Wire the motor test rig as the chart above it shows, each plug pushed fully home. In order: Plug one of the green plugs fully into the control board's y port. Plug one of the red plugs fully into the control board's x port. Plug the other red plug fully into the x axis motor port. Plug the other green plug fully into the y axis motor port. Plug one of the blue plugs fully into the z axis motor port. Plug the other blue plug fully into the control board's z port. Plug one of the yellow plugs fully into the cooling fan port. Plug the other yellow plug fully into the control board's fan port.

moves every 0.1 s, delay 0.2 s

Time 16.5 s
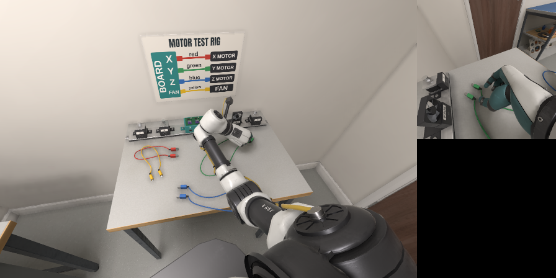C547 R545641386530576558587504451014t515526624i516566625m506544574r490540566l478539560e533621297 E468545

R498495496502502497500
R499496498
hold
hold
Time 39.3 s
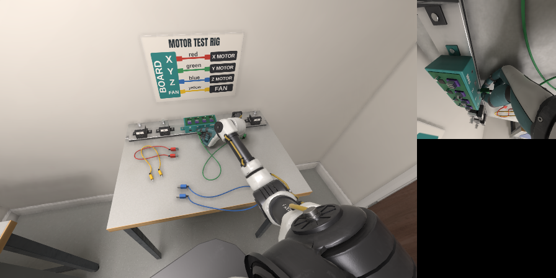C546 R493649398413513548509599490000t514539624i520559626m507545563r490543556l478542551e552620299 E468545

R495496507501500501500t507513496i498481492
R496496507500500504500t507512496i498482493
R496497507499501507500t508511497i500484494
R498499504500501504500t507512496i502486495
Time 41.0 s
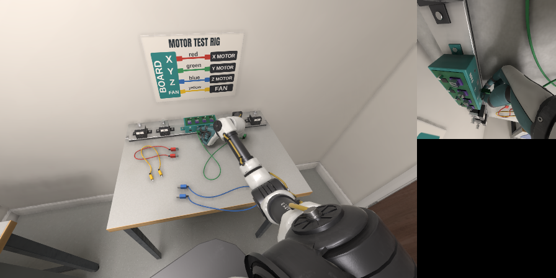C547 R492649399414513548510599490000t516537624i516559626m507545563r490543556l478542551e551620299 E468545

Rt500499500i500501500
Rt499498500i499504500
R499498499t500496500i499505500
Rt500494500i499505500m500499505r500500503l501498502
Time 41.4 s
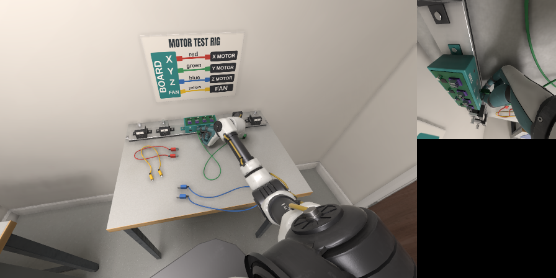C547 R492649399414513548510599490002t516535624i516559626m507545563r490543556l478542551e552620299 E468545

Rt500495500i500503500m500499504r500499504l500499503
Ri500501500m499499508r500498507l501498506
R500498498501500499500r500499504l500499504
R501498494502499495500m500501504r499501503
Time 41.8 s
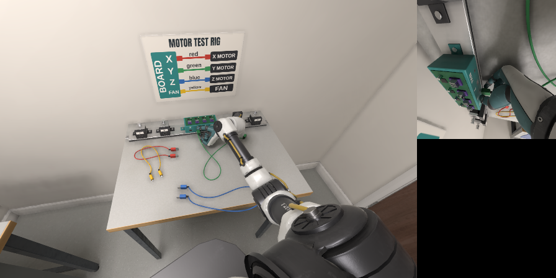C547 R492649399414513548510599490010t515530624i515565626m507544566r490542558l478540553e552620298 E468545

R501499489504499490500m500500502r500500502l500500502
R501499486505499487500m500500502r500500502
R500499486505499487500
R500498489506498485500m500500502r500499501l501500501
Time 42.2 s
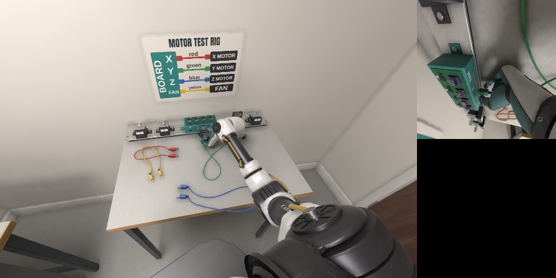C547 R493649397414516548514599492010t515529624i515565626m506544572r490542563l478539557e552621297 E468545

R499498492506498484500r500499501
R499497496507498483500r500499501l500500501
R498496497507499482500
R498496498507499481500
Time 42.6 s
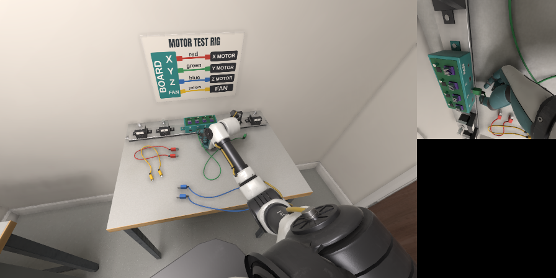C547 R493650393418530548536593501010t516529624i515565626m506543574r490540565l479539559e547624293 E468545

R498496498506499482500t498501500
R499497498504499488500
hold
Rt498500500
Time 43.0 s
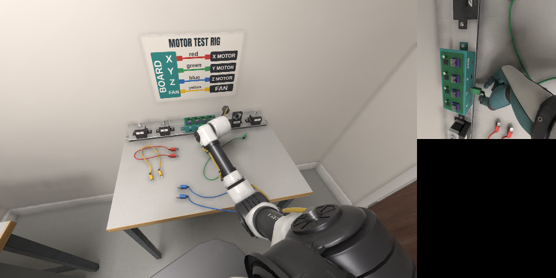C547 R493649393426545550557581511010t516529625i515565626m506543574r490540566l478539559e538626290 E468545

hold
R499498499
Rt498500499
hold
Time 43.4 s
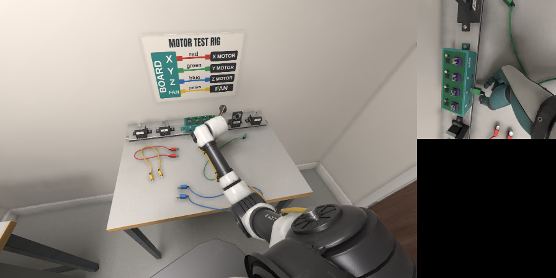C547 R493649392428548550560579512010t516529625i515565626m506543574r490540566l478539559e536626290 E468545

hold
Rt497500500
R499498499
R498498499
R497498499t500504500i501494500
hold
Rt501505500i500494500
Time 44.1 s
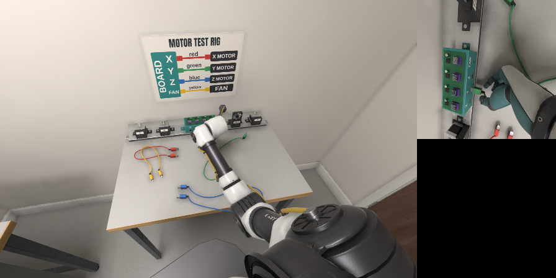C547 R493649393428547550560579512010t514529624i515565626m506543574r490540566l478539559e536626290 E468545

Rt500504500i500494500
Rt500505500i500494500
Rt500505500i501493500
Rt500506500i500498499
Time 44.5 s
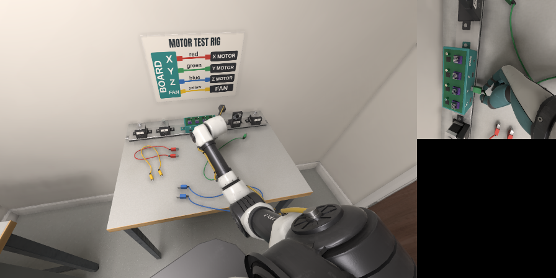C547 R492649393428547550560579512003t515533625i516558626m506543574r490540566l478539559e535626290 E468545

hold
Rt501512497i502487496m500500499
Rt503521493i504478492m500500497r500500497l501500498
Rt504527489i506472487
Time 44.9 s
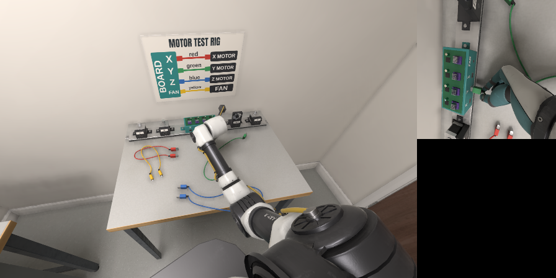C547 R492649393428548550560579512000t514534625i516555627m506543574r490540566l478539559e536626290 E468545

Rm500500497r500500497l501501497
R499496500i505474488m500500497r500500497
R499496502m500500497l500500498
R499495503t503523490m500500497r500500497l500500498
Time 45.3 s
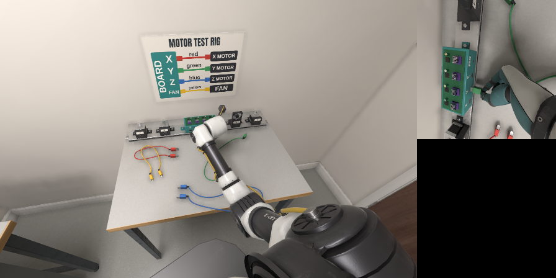C547 R492650393428548550560579512000t514538624i516553626m506543571r490540563l479540557e535626290 E468545

R499495505m500500497r500500497l500500498
R498494506m500500497l500501498
R498494507m500500497r500501498l500501498
Rm500500497r500501498l500501498
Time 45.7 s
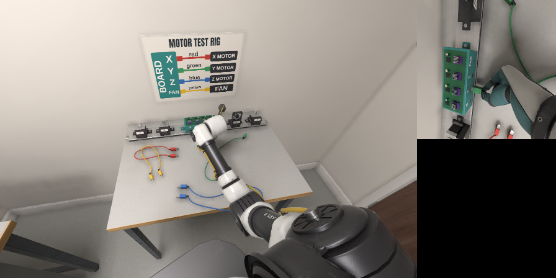C547 R492649393428548550561579512000t514539624i516554626m506543567r490540560l479540554e535625291 E468545

Rt504522491m500501498l500501498
R497495506r499501499
Rm500501499
Rm500501499r500501499
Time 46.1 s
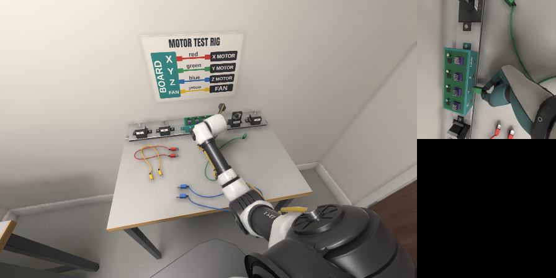C546 R492649394428548550561579511000t514539624i516554626m506544563r490541557l478542551e535625292 E468545

Rr500502499
R496494508
R494492511
hold
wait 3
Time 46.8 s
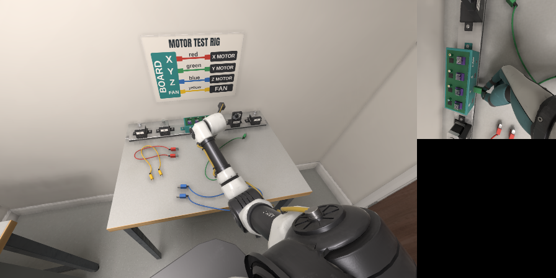C546 R492648395428549550561579511000t514540624i516555627m506545563r490543556l478542551e534624294 E468545

hold
hold
R499497502
R500499499t504521491
R500499498t503514495i504480492m500499503r500499502l500499501
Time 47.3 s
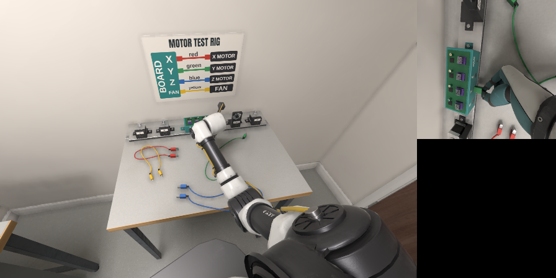C546 R492648395428549550561579511000t513540624i516556627m506545563r490543556l478542551e534624294 E468545

Rt502500499i501497498m500498507r500499504l501499502
R500498499t501490500i499509499m500499507r500497507l501498507
R500498499t501488501i499511499m500499506r500498508
Rt500489501i499511499m500500502
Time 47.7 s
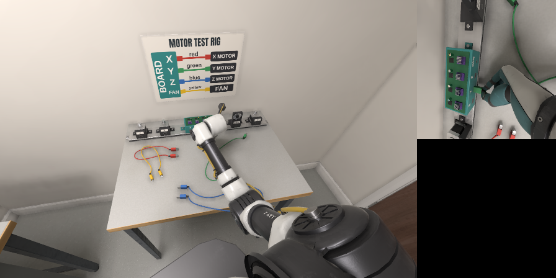C547 R492649394428548550560579512000t514539624i516556627m506544566r490542558l478541552e535625292 E468545

Rt500495500m500500502r500500502l500499502
Rt500499500i500501500m500500502r500500501
R500498498t500501500l500500501
R504496495m500500502
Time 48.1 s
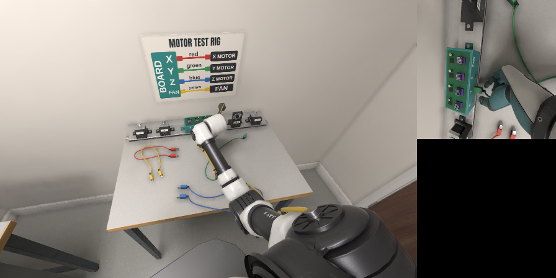C547 R492649394428547550560579512014t515527625i515567625m507543571r490540565l479539558e535625292 E468545

R509492492501500499500
R513486486501500497500
R513480481502500492500
R509473475503500484500
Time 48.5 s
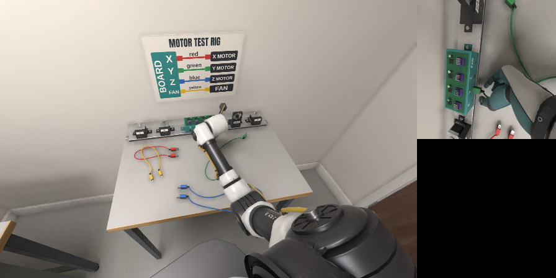C547 R493648394428547551560579512013t515527625i515567625m507543573r490540566l479539559e537626291 E468545

R503468470504500477500
R500469472504500477500
R499474477504500480500
R500485486502500488500
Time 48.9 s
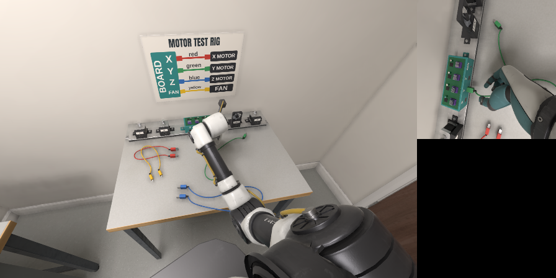C547 R498639385438558553574565516012t515527625i515566625m507543574r490540566l479539559e533628286 E468545

R500493494501500495500
R500498499
hold
hold
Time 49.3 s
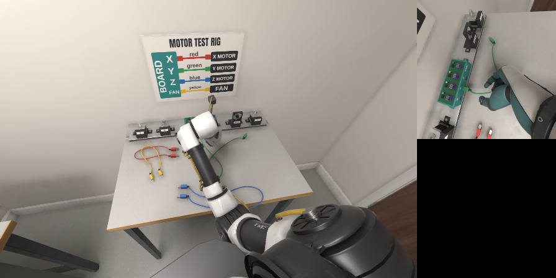C547 R499633379449566555585550518012t515527625i515566625m507543574r490540566l479539559e525628282 E468545

hold
B501503502
B503513506
B507526511
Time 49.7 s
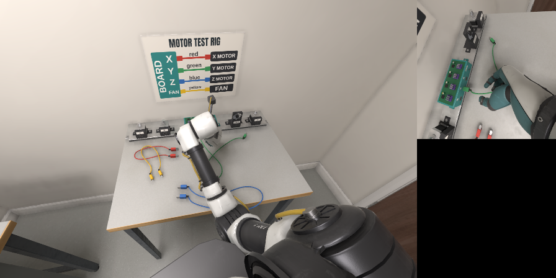C547 R499633379449566555585550518012t515527625i515566625m507543574r490540566l479539559e525628282 E468545

B511540517
B513550522
B515558525
B516561526
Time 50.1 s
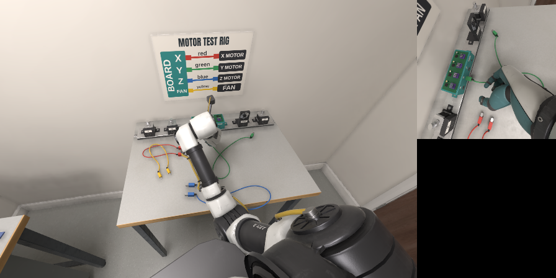C547 R498633378449566555584550518012t515527625i515566625m507543574r490540566l479539559e518628280 E468545

B515560526
B514556524
B512548521
B510538517
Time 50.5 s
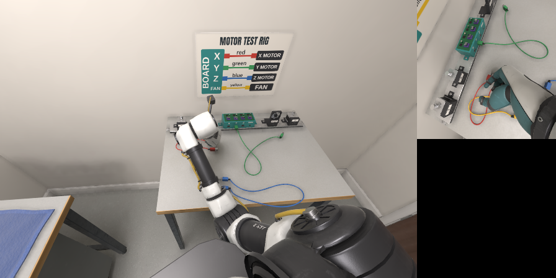C547 R499633379449566555585550518012t515527625i515566625m507543574r490540566l479539559e525628282 E468545

B506525511
B503511505
hold
hold
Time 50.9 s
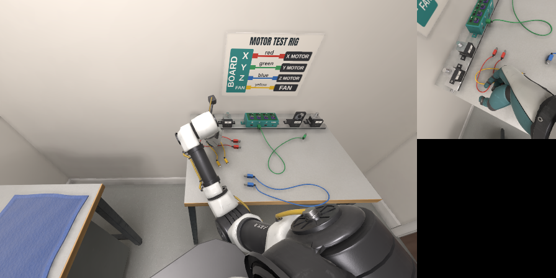C546 R500633379450566555585549518012t515527625i515566625m507543574r490540566l479539559e527628283 E468545

hold
hold
hold
hold
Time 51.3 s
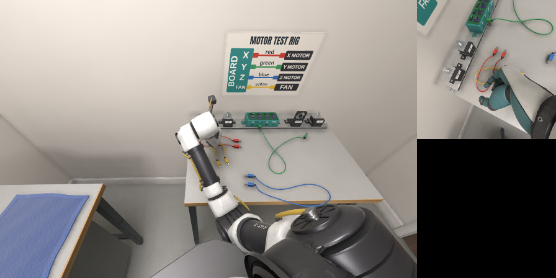C547 R499633379449566555585550518012t515527625i515566625m507543574r490540566l479539559e524628282 E468545

hold
hold
R500498499 E498500
E483500
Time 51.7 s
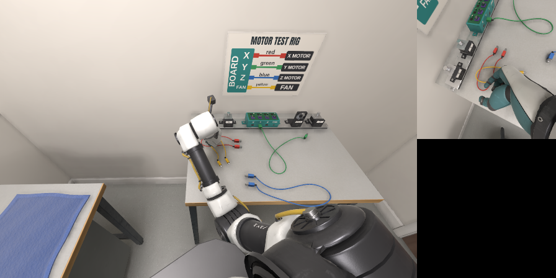C547 R499633379449566555585550518012t515527625i515566625m507543574r490540566l479539559e525628282 E468545

E455500
E426500
E409500
E414500
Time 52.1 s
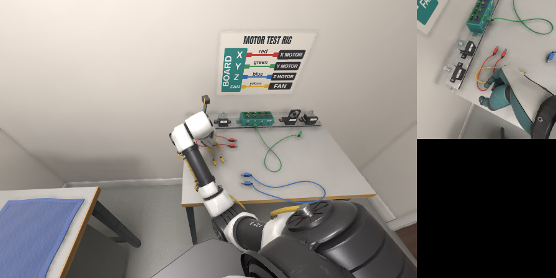C546 R489633378446566552583550523012t515527625i515566625m507543574r490540566l479539559e521628283 E465545

E440500
hold
hold
hold
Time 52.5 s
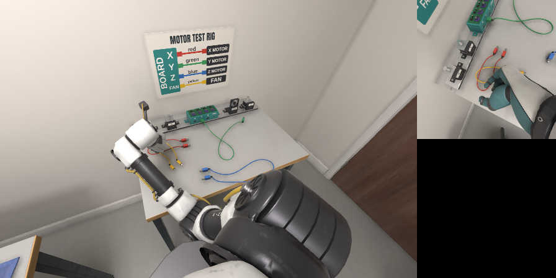C546 R437633364431566530570550550012t515527625i515566625m507543574r490540566l479539559e500628285 E445545

hold
hold
hold
R503497502502496495500t500499500
R506496505504491490500
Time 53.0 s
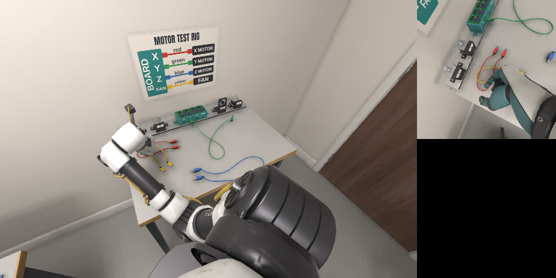C546 R431633361430566527568550553012t515527625i515566625m507543574r490540566l479539559e497629285 E442545

R510495509505487485500
R511495511506484482500
R512494512506482480500
R511494512506482479500
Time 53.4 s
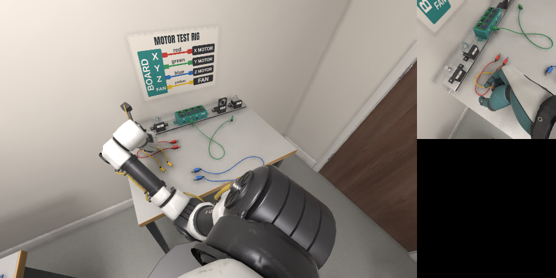C546 R434633363436573523568540562013t515527625i515566625m507543574r490540566l479539559e497628287 E442545

R511494512505483478500
R511494511505483478500
R511494511504483478500
R511495511504484478500
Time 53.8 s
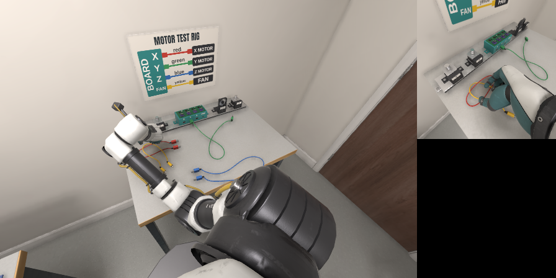C546 R439632368457589516556513582013t515527625i515566625m507543574r490540566l479539559e497626292 E442545

R511495512503484477500
R510495511502484477500
R510495511501484477500
R510495511501484477500
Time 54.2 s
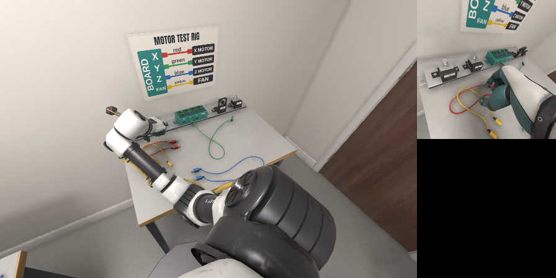C546 R444631373482597513537494593013t515527625i515566625m507543574r490540566l479539559e496624296 E442545

R510495511501485476500
R510496510500485476500
R510497510499486476500
R511497510499486476500
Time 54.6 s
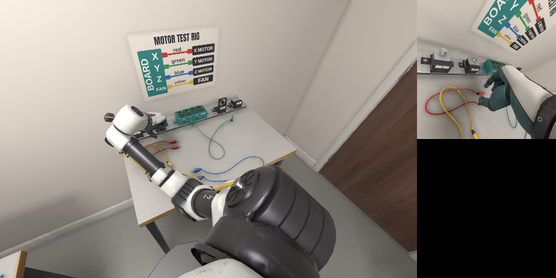C546 R449630378508599514516485598013t515527625i515566625m507543574r490540566l479539559e495622299 E442545

R510497510498486476500
R510498510498486476500
R509499509497487475500
R508501508497488475500
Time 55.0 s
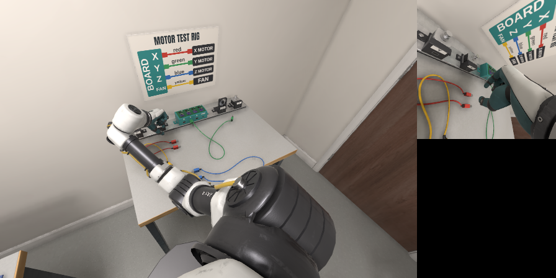C546 R454629383540590517489486598013t515527625i515566625m507543574r490540566l479539559e493620302 E442545

R508504508496489478500
R510510508497491481500
R508519506498494488500
R505525502
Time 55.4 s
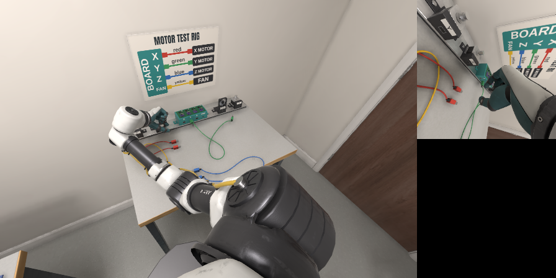C546 R458630387563574522470497595013t515527625i515566625m507543574r490540566l479539559e491618303 E442545

R502518500
R500507499
hold
hold
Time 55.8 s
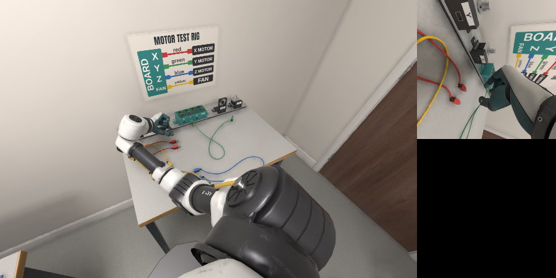C546 R460638389568569524467500594013t515527625i515566625m507543574r490540566l479539559e493619302 E442545

hold
R501514498500497500500
R501530497500495500500
R502536496500495500500
R501528497
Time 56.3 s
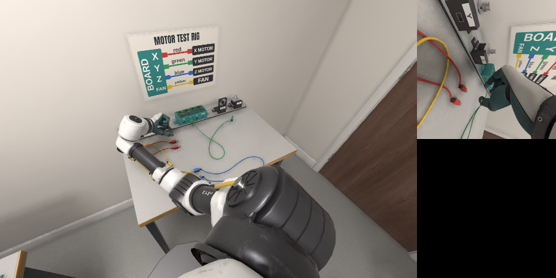C546 R460639389568569525466500594013t515527625i515566625m507543574r490540566l479539559e493620302 E442545

R500522498500498501500
R500518498
R500510499
hold
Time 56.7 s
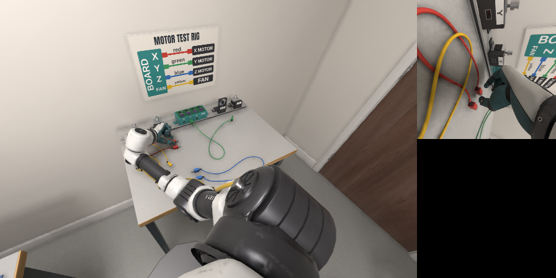C546 R460652388566570528461500592013t515527625i515566625m507543574r490540566l479539559e496622299 E442545

hold
Ri500501500
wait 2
Rt500506500i500496500
hold
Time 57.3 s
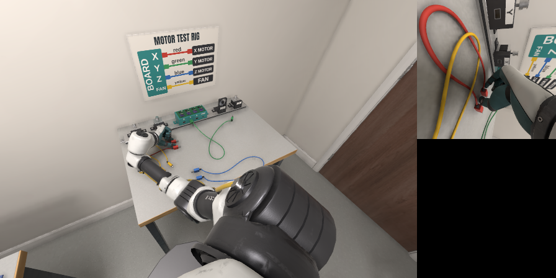C546 R460655388566570528461500592014t515526625i515567625m507543574r490540566l479539559e497623299 E442545

Ri500495500
Rt500505500i500495500
Rt500505500i500495500
Rt500505500i500495500
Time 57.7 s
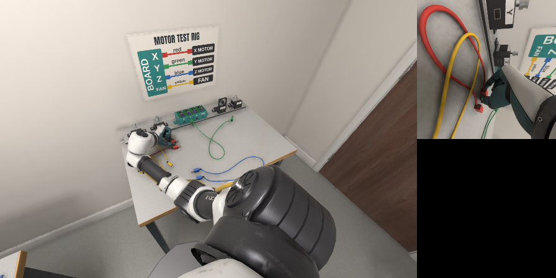C546 R460655388566570528461500592006t515532625i515563625m507543574r490540566l479539559e497623299 E442545

Rt500505500i501494500
Rt501504499i501496499
Rt501508497i501492497m500500498r500501498l500500498
Rt502511495i502489495m500500497r500500497
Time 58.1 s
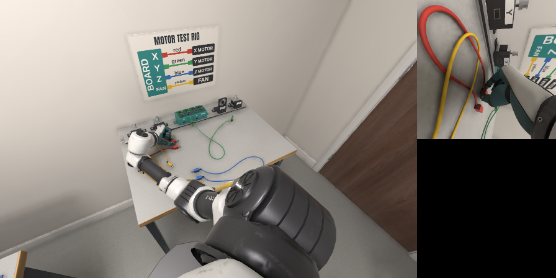C546 R460655388566570528461500592001t515535625i516559626m507543574r490540566l479539559e497623299 E442545

Rt501511496m500500497l501500497
Rt500507498i501493498m500500497r500500497
Rt500504499i500496499m500500497r500500497l501501498
Rm500500497l500500498
